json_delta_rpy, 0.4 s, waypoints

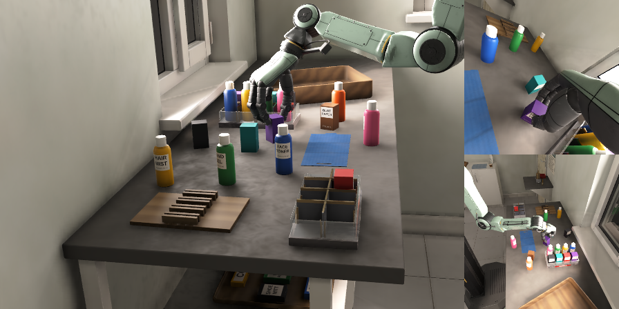R 560 -122 69, 0 0 -100, 84 54 0, 31, tips 19 29 149, 31 78 151, 8 79 151, -13 48 80. Base. Camera 393 1310 482, 18 -92 -34, -98 -17 -6

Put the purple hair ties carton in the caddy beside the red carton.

{"arm": {"position": {"x": -0.2, "y": 0.3, "z": 3.0}, "grip": 0.13, "thumb": {"thumb_x": 1.0, "thumb_y": 11.5, "thumb_z": -2.3}, "index": {"index_x": -1.2, "index_y": -5.8, "index_z": -2.0}, "middle": {"middle_x": 0.0, "middle_y": -3.3, "middle_z": -2.1}, "ring": {"ring_x": 0.0, "ring_y": 0.0, "ring_z": -5.0}}}
